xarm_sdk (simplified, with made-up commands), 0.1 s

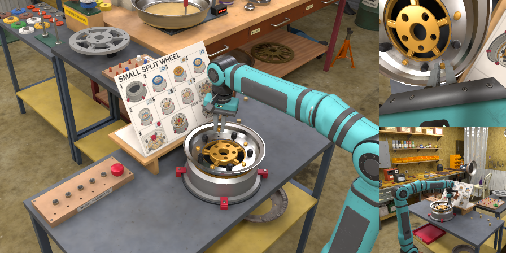R 578 102 121, 0 0 -100, 70 71 0, 13. Base. Camera -378 736 986, 70 -38 -60, -46 -89 2
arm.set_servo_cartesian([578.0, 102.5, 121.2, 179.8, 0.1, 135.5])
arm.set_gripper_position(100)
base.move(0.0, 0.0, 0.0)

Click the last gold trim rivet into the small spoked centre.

arm.set_servo_cartesian([578.0, 103.1, 115.9, 179.8, 0.1, 135.5])
arm.set_gripper_position(67)
base.move(-0.1, 0.0, 0.0)
